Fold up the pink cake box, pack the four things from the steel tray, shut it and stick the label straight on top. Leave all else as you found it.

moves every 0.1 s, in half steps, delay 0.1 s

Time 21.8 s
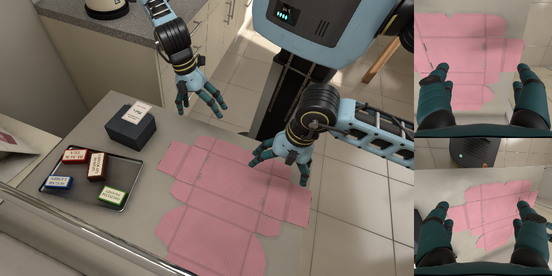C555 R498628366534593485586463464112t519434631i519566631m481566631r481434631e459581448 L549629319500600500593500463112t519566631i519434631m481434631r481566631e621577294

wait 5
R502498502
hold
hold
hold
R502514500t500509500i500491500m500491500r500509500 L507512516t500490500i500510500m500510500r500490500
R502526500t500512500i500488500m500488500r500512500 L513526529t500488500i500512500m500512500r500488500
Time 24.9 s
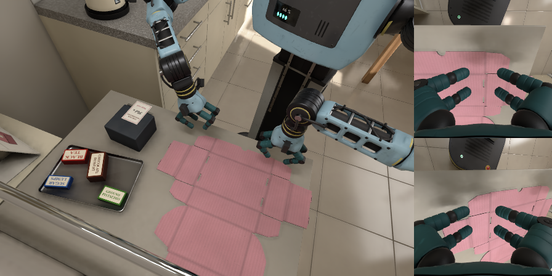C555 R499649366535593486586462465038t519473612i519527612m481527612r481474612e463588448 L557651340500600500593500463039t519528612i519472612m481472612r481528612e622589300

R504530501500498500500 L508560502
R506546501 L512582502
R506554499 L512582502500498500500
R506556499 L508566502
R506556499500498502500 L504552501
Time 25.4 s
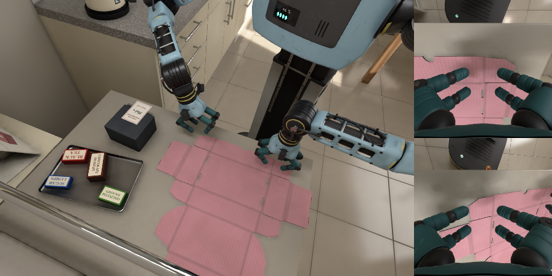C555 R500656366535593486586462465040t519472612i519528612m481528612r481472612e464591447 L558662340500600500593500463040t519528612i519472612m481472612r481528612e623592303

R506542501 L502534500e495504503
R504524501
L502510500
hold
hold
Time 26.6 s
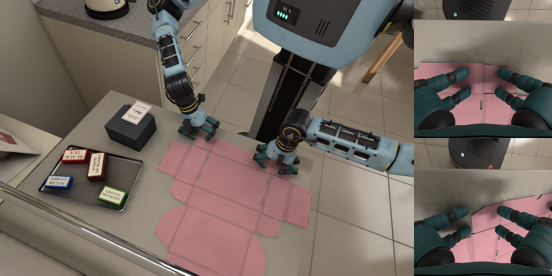C555 R501665366535593486586463466040t519472612i519528612m481528612r481472612e466594445 L559668340500600500593500463039t519528612i519472612m481472612r481528612e623593303

R517504495
R517504495 Lr500502502
Rr500498501
R511500496500500498500t500499501
R511490498 Li500498502
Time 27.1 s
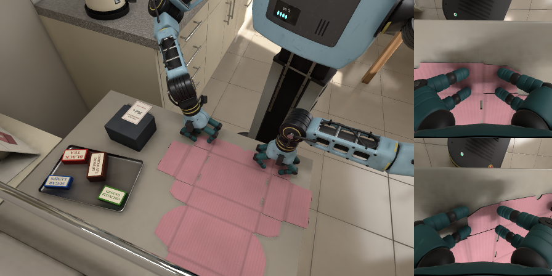C555 R502666365534593486587463466039t519472612i519528612m481528612r481472612e467595444 L559668340500600500593500463039t519528612i519472612m481473612r481528612e623593303

R513478496t500499501
R517462495 Lm500497502
R522450492
R531448490r500502498
R542452484r500503497 Li500497502
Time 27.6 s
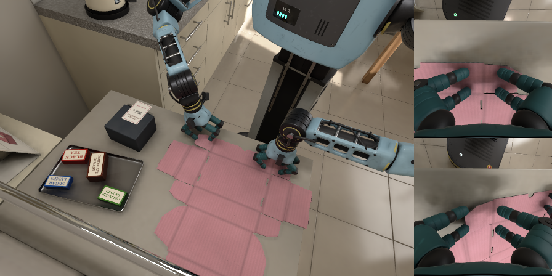C555 R504661364534593486586463465041t519471613i519528612m481528612r481469615e466594444 L559668340500600500593500463039t519528612i519473612m481473612r481528612e623593303

R553462480r500504496
R549472481r500504496 Lm500496503
R515488495r500502498
R475506511 Li500496502
R451530521r500498503 L502510500500500500500
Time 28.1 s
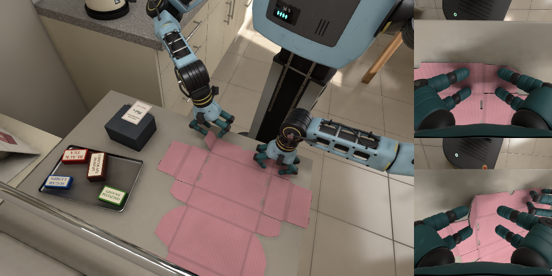C555 R510652362534593486587464465041t519471613i519528612m481528612r481475609e466595441 L559668340500600500593500463039t519528612i519473612m481473612r481528612e623593303

R451550523r500498502 Lm500496502
R468566516r500498502
R484564507
R496544501 Lr500502502
Lm500495502
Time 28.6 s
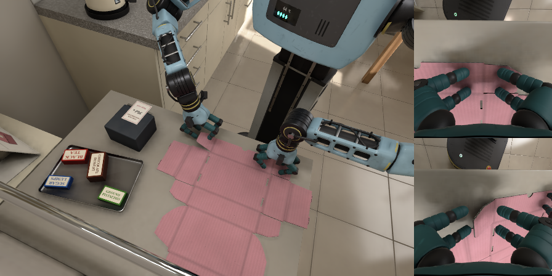C555 R502662365535593487586462466041t519471613i519528612m481528612r481472612e466594445 L559668340500600500593500463039t519528612i519472612m481472612r481528612e623593303

hold
Li500496501
hold
R509498498 Lr500503502
R531494488
R553488478
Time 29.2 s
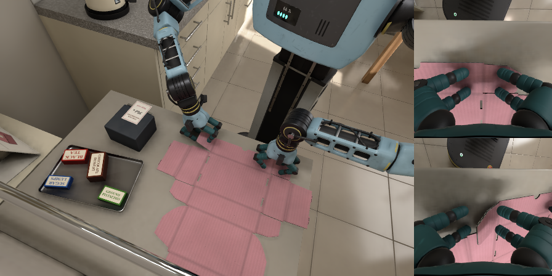C555 R503665365535593486586463466041t519471613i519528612m481528612r481472612e467595444 L559668340500600500593500463040t519528612i519472612m481472612r481528612e623593303

R569478473
R573472472498500498500 Li500496502
R573478472496500491500
R571492473493500484500
R562512477492500480500t500501499
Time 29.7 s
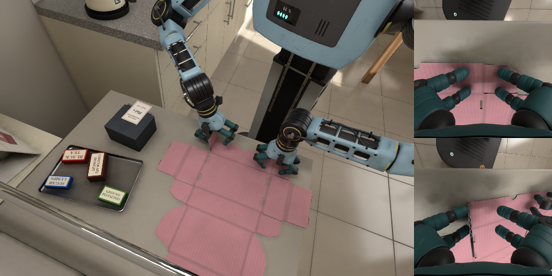C555 R517661359537592485585460466041t519471613i519528612m481528612r481471613e470599439 L559668340500600500593500463040t519528612i519472612m481472612r481528612e623593303

R546514483493500482500
R524478491496500491500 Lm500495502
R504438499501500504500
R487416504507500518500 Lr500504502
R476426506511500527500
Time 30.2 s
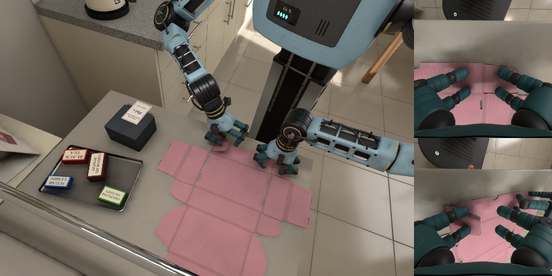C555 R524656357543589483582454467040t519472612i519528612m481528612r481472612e472601437 L559668340500600500593500463040t519528612i519472612m481472612r481528612e623593303

R468456506516500534500
R464484505517500540500 Lt500502501
R460500504518500542500
R460506504518500544500
R460506506518500544500
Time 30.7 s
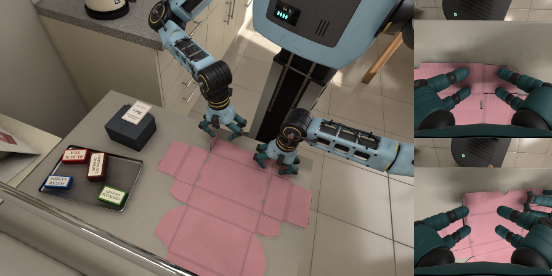C555 R516650358518598493591480464040t519472612i519528612m481528612r481472612e469598430 L559668340500600500593500463040t519528612i519472612m481472612r481528612e623593303

R464506505517500540500
R477504504511500529500
hold
hold
hold
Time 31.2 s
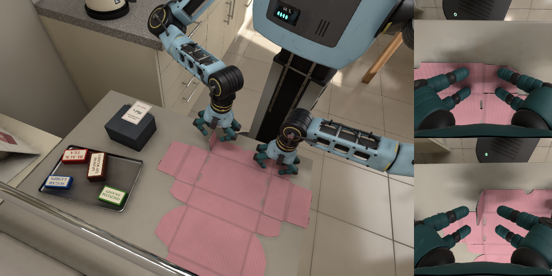C555 R510651359497600501593503463040t519472612i519528612m481528612r481472612e470597422 L559668340500600500593500463040t519528612i519472612m481472612r481528612e623593303

R500516502497500493500t500501499i500499499m500499499r500501499 Lr500504502
R500534502494500487500t500503497i500497497m500497497r500503497
R497548504494500480500
R497552504492500480500t500503498i500497498m500497498r500503498
R498552502492500480500t500504500i500496499m500496499r500504499
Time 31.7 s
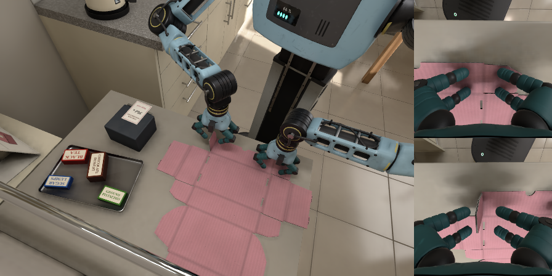C555 R510656359504600499593496463034t519475609i519525610m481526610r481474610e470598425 L559668340500600500593500463040t519528612i519472612m481472612r481528612e623593303

R498550502491500482500t500505500i500496499m500496499r500504499
R498534502494500487500t500505500i500496499m500496499r500504499 Li500495502
R500518502t500505500i500495500m500495500r500505500
Rt500505500i500495500m500495500r500505500
Rt500505500i500495500m500495500r500505500
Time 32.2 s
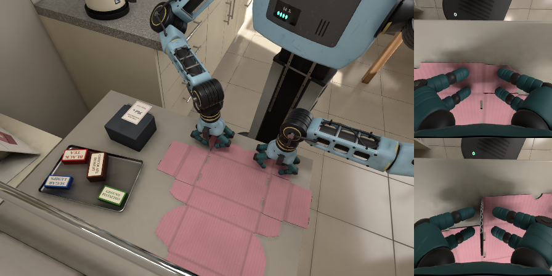C555 R510664359514599495592485464022t519482609i519520609m481520609r481480609e470599430 L559668340500600500593500463040t519528612i519472612m481472612r481528612e623593303

Rt500505500i500495500m500495500r500505500
Rt500505500i500495500m500495500r500505500 Lr500505502
Rt500505500i500495500m500495500r500505500
Rt500505500i500495500m500495500r500505500 L502508500m500494503
Rt500505500i500495500m500495500r500505500 L502492500
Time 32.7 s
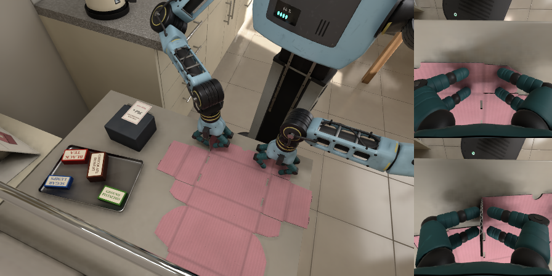C555 R510664359514599495592485464007t519490609i519513609m481513609r481487609e470599431 L559668340500600500593500463040t519528612i519472612m481472612r481528612e623593303

Rt500505500i500495500m500495500r500505500 L502474498
Rt500504500i500495500m500495500r500505500 L502456498m500495502r500504502
Rt500500499i500501500m500501500r500505500 L504448499500502500500t500499499i500501499m500500499r500499499
R502500509500502500500t500503497i500496497m500496497r500503497 L508458500503506507500i500502498m500503497
R505500515500506500500t500508493i500488490m500488490r500510491 L513472496508512512500r500498498
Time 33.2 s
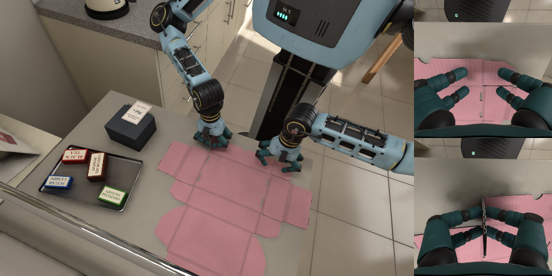C555 R510664359514599495592485464000t519493610i519510610m481509610r481493610e470599431 L559661340500600500593500463042t519529613i519470614m481469614r481530614e624591302

R511500525500512500500t500512489i500481483m500482483r500516484 L517482495511516516500
R516498534500518500500t500513488i500481482m500482482r500516483e497496528 L520486494511520518500
R520498545500524500500t500512489m500483483r500516484e497496536 L522488494511520518500
R522500551500526500500t500512490i500483483m500483484r500515485 L520488494511520518500
R522500553500528500500i500483484 L520488494513518519500
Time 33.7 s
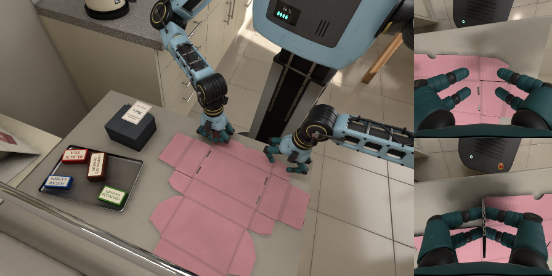C555 R512664365514599493587485453000t519495607i519507608m481507608r481494607e470599435 L563657338488599508587514452040t519528612i519472612m481472612r481528612e634583301

R522500551500528500500 L518488493513520519500
R522500545500526500500 L520488494513520519500
R520500541500524500500 L520488494511520518500
R516500532500518500500 L520488494511518518500
R512500523500512500500 L518488493511518516500
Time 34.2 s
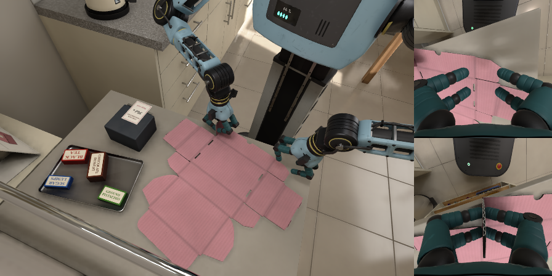C555 R517664375512599491577485438000t519495608i519507608m481507608r481494607e470599444 L566655337477595519576530442040t519528612i519472612m481472612r481528612e644574303

R508500512500506500500 L511492496508512512500
hold
L502498500502502502500
hold
hold
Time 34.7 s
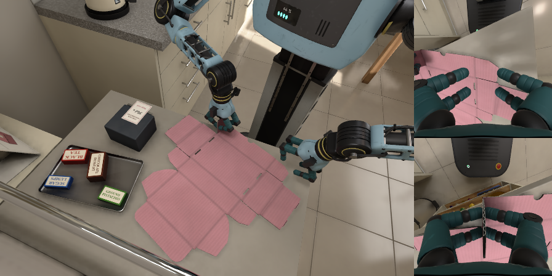C555 R518664377512599490574485435000t519495608i519507608m481507608r481494607e471599446 L568653336472593525569537439040t519528612i519472612m481472612r481528612e649568304

hold
hold
hold
L500500502
L499502504
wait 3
Rt500509494i500486488m500487489r500512490 L500506502
R500498502t500503498i500495496m500495496r500504497 L500512502
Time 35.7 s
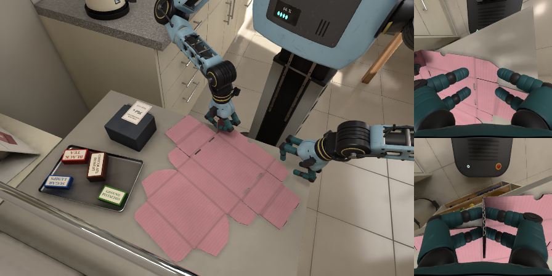C555 R518664377512599490574485435000t519495608i519507608m481507608r481494607e471599446 L568654337472593525569537439040t519528612i519472612m481472612r481528612e649569304

Rt500499500i500501500m500501500r500499500 L502518502
R500496502t500497500i500503500m500503500r500497500 L502518502
Rt500495499i500505499m500505499r500495499 L502520502
R502490502t500484500i500517500m500517500r500483500 L502520500
R500452502t500479504i500520504m500520504r500479504 L502520502
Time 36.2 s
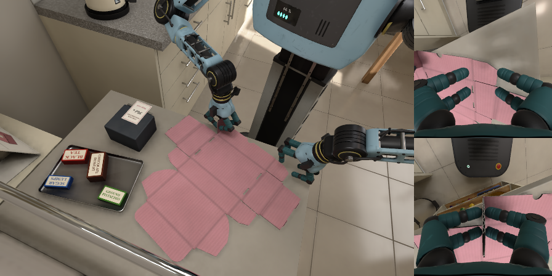C555 R518664377512599490574485435005t519490608i519512608m481511608r481490608e471599446 L568657337472593525569538439040t519528612i519472612m481472612r481528612e648570304

R499416494502500502500t500484504i500515504m500515504r500484504 L500520502
R494414458507500507500i500507503m500507503r500492503 L500520502
R489446420511500514500t500498501 L500520500
R486496397515500517500r500499501 L502520500
R487538402515500517500 L502518500
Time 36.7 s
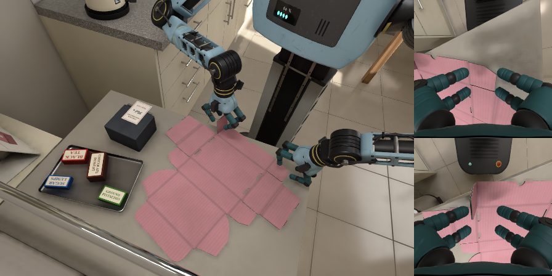C555 R516651369507600494575491434040t519472612i519528612m481528612r481473612e470599439 L568662337472593525569537439040t519528612i519472612m481472612r481528612e647573304

R494572436510500512500 L502512502
R498588471505500507500
R499582494
R499564504
R499538504
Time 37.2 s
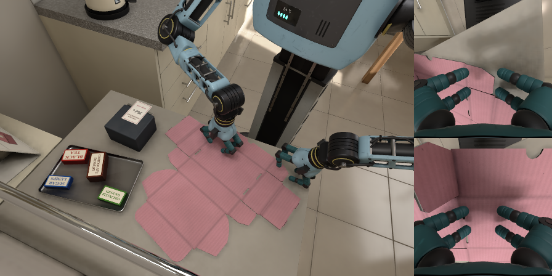C555 R515666358500600501575501434040t519472612i519528612m481528612r481472612e476604423 L568664337472593525569538439040t519528612i519472612m481472612r481528612e646574304

hold
hold
Rm500501501
hold
hold
Ri500501501r500499501
Rt500499501 L498498500
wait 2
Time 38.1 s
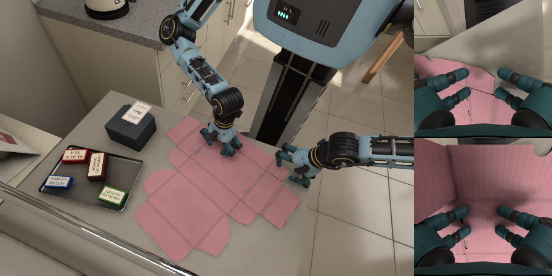C555 R515668358500600500575500434039t519472612i519528612m481527612r481472612e477605424 L568664337472593525569538439040t519528612i519472612m481472612r481528612e646574304

hold
Rm500502502 L497510504
L495518505
L493518507
Ri500502502r500498502 L490510508
L490504510
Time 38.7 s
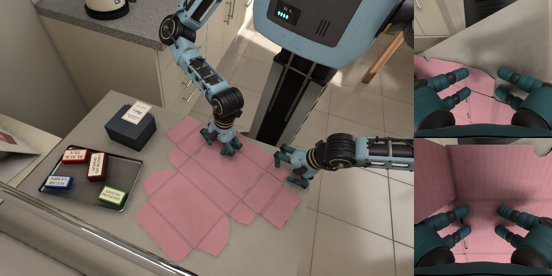C555 R515668358500600500575500434039t519472612i519528612m481527612r481472612e477605424 L567666337472593525569538439040t519528612i519472612m481472612r481528612e645576304

Rm500503502 L487502512
L490502510t500501501
L492500509
Rt500499501 L493492507t500501501r500501501
Ri500503502 L492480509t500501501r500501501
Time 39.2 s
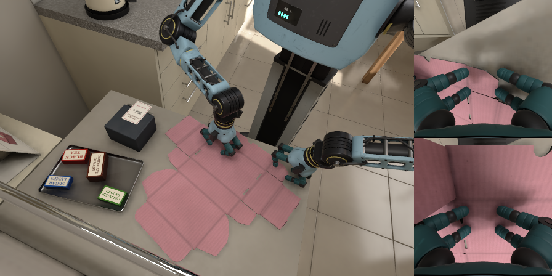C555 R515668358500600500575500434039t519472612i519527612m481527612r481472612e477605424 L566666338472593524570537439040t519528612i519472612m481472612r481528612e644577304

L490464510r500501501
Rm500504502 L485452513
L478448520
L470450529r500497497
L462458535t500499499r500496497
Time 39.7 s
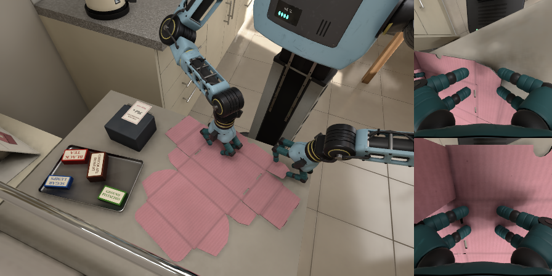C555 R515668358500600500575500434039t519472612i519527612m481527612r481472612e477605424 L565659339472593524570537439041t519529613i519472612m481472612r481532615e644575303

Rt500499501i500504502 L460468537r500495496
Rm500504502 L483486515
L515502487
Ri500504502m500504502 L538526465
L544546464r500501501
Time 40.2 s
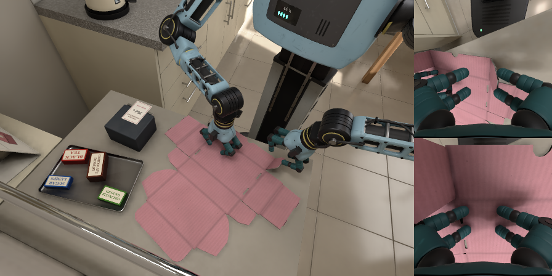C555 R515668358500600500575500434039t519472612i519528612m481528612r481472612e477605424 L561653343472593524570537439040t519528612i519472612m481472612r481526610e642576302

L531562476r500502501
Ri500504502 L517566487r500502501
Rt500498501 L505548497r500501501
Rm500504502
hold
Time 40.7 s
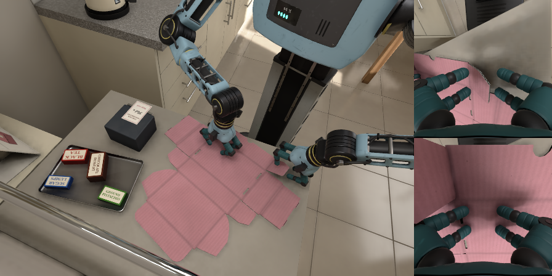C555 R515668358500600500575500434040t519472612i519528612m481528612r481472612e477605424 L566664338472593525569538439040t519528612i519472612m481472612r481527612e645576304

hold
L500500500
Ri500505502 L497500504
Rr500498501 L485498515
L468494530e471524492
L457486541
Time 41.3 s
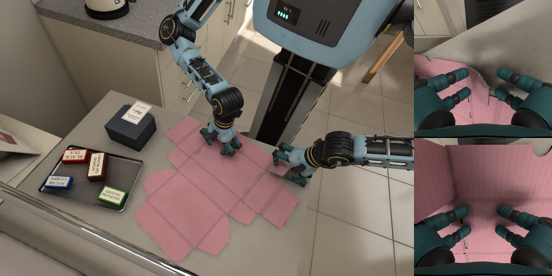C555 R515668358500600500575500434040t519472612i519528612m481528612r481472612e477605424 L566665338472593525569537439040t519528612i519472612m481472612r481528612e645577304

L453478544
L453474544502500502500
L453478544503500505500
L453488542506500509500
L457502541510500512500
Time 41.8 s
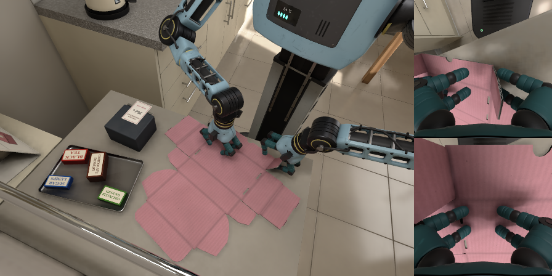C555 R515668358500600500575500434040t519472612i519528612m481528612r481472612e477605424 L556661347471592526569538439040t519528612i519472612m481472612r481528612e637583303

L462516535513500515500
R502504502m500505502 L472518527514500513500t500501500
R502470502m500505503 L485486515507500507500
R500430500 L496446501498500500500
R489396496t500499500i500502500m500502500r500499500 L500418482493500495500
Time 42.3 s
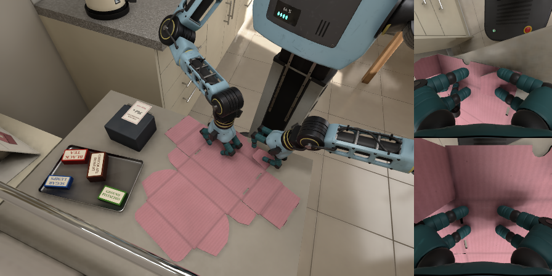C555 R515667358500600500575500434042t519471613i519529613m481529613r481471613e477605424 L549662353464587533566549442040t519528612i519472612m481472612r481528612e633588304

R474392487t500501499i500499499m500498498r500501499 L494418460491500492500
R439426468i500498498 L481444423493500493500
R407466445m500498498 L466472391495500493500
R383498432m500499499 L457494369497500495500
R380512427 L454500362497500495500
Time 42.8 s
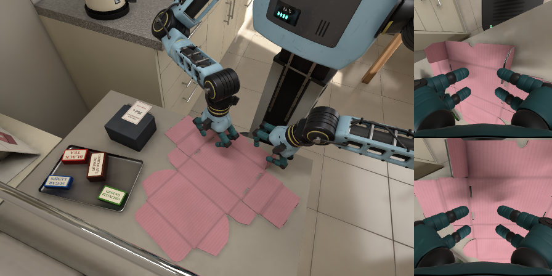C555 R507650353500600500575500434040t519472612i519528613m481529613r481472612e472599421 L546649342468590528568543440040t519528612i519472612m481472612r481528612e633581300

R396536439 L454502362496500497500
R421558454 L454500362495500497500e461488482
R452578474 L455502365
R478582489 L457506369495500497500
R494572501 L464528391
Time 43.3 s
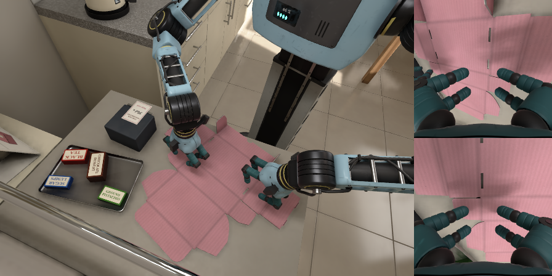C555 R487658341501600501575500434040t519472612i519528612m481528612r481472612e471597415 L537649312471592527569540439040t519528612i519472612m481472612r481528612e627578296

R500556502 L475552422
R501532504 L486574456
R502514502 L495580483
L499562496
Ri500501501
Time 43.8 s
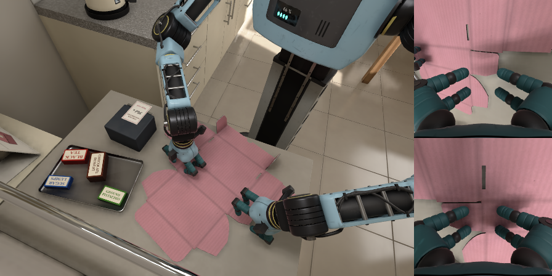C555 R486668340500600500575500434039t519472612i519528612m481528612r481472612e474599414 L532659296472592526569539439040t519528612i519472612m481472612r481528612e618582296

Rm500501501r500499501
hold
Rt500499501
L500502502
L497510504
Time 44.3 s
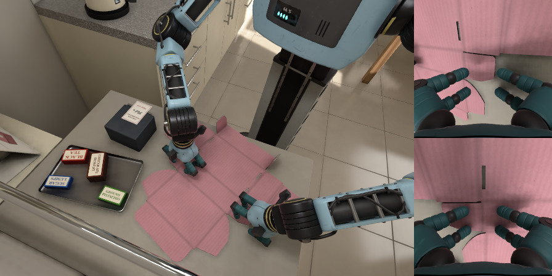C555 R486668340500600500575500434039t519472612i519528612m481527612r481472612e474599414 L532664296472592525569538438040t519528612i519472612m481472612r481528612e617584297

L493518507
Rm500502501 L490518508
Ri500502502m500502502 L488510510
Rr500498502 L488504510t500501501
L487502512r500501501
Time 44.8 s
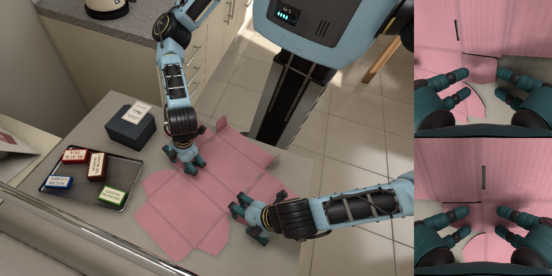C555 R486668340500600500575500434039t519472612i519528612m481528612r481472612e474599414 L530666297472593525569538438039t519527611i519472612m481472612r481527611e615586297

L490502510500500500500
L492500509r500502501
Ri500503502m500503502 L492492509t500501501r500501501
Rt500499501 L492482509r500501501
L490466510
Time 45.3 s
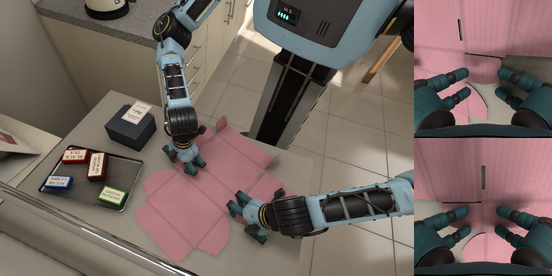C555 R486668340500600500575500434039t519472612i519527612m481527612r481472612e474599414 L529666298472593525569537438040t519528612i519472612m481472612r481528612e614586297

L485452513
Rm500504502 L477446522e494482491
Ri500504502 L468450530t500498498r500499499e485482491
L460458537t500497498
Rt500499501 L460470539t500497498
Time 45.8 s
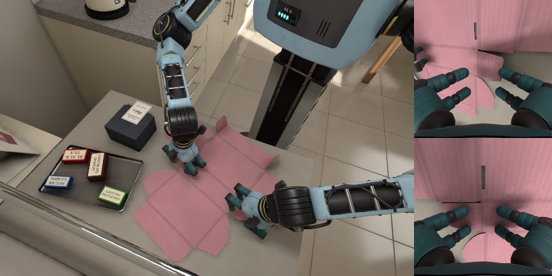C555 R486668340500600500575500434039t519472612i519527612m481527612r481472612e474599414 L527657299473593524569537438042t519530614i519472612m481472612r481529613e614582296

L485486515
Ri500504502m500504502 L514502489
Ri500504502m500504502 L537528467
Ri500504502 L542546463t500501501
Rm500504502 L532562474
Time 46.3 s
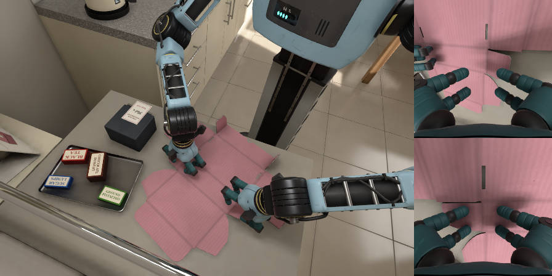C555 R486668340500600500575500434039t519472612i519528612m481528612r481472612e474599414 L526654301472593525569537438039t519527612i519472612m481472612r481528612e614581295

L517566487
L505550497
hold
Rt500498501i500505502
hold
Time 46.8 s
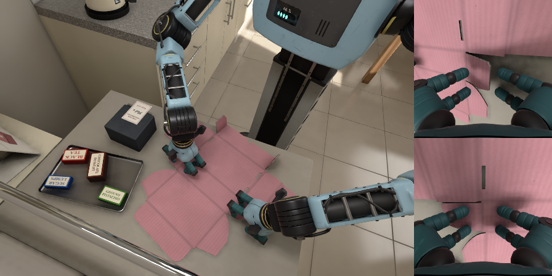C555 R486668340500600500575500434039t519472612i519528612m481528612r481472612e474599415 L530665297472593525569538438039t519528612i519472612m481472612r481528612e615585297

Rr500497501
L495498503
Rm500505503 L478496518
Ri500505503 L459490535
L446480548
L443472552502500500500
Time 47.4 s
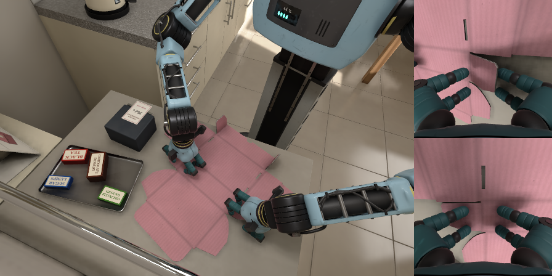C555 R486668340500600500575500434040t519472612i519528612m481528612r481472612e474599415 L527665299472593525569538438039t519528612i519472612m481472612r481528612e613586297

L442476554505500505500
L443488552510500512500e466510506
L450508547513500515500
R502508502 L460524537515500517500
R497484504500500498500e489490504 L477524524
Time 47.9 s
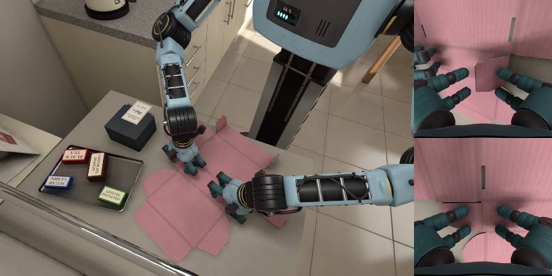C555 R486668340500600500575500434040t519472612i519528612m481528612r481472612e474599415 L515661310468590529567543440040t519528612i519472612m481472612r481528612e605587298

R491462506497502495500m500505502
R479456514487502485500i500503501r500499500 Lt500501501r500501501
R467466522478500475500t500501499i500498498m500499498r500500499
R458484528472500468500m500498498r500501499 L499504504r500503502
R454492528470500466500i500498498m500498498 Lt500503502
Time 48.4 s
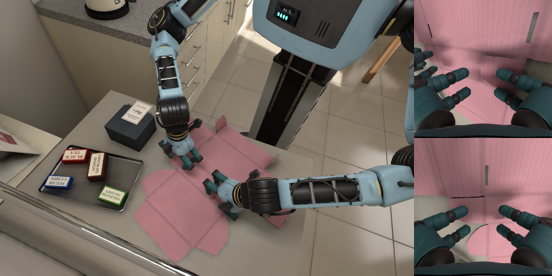C555 R483662342507600494574490434043t519471613i519531614m481530614r481471613e470597421 L512664313463587533565549442038t519526611i519472612m481472612r481526611e604590300

R460508525471500470500i500499499 Lr500503502
R467520520476500475500 Lt500503502r500503502
R479522512 Lt500503502r500503502
R489512506
Lt500504502r500504502
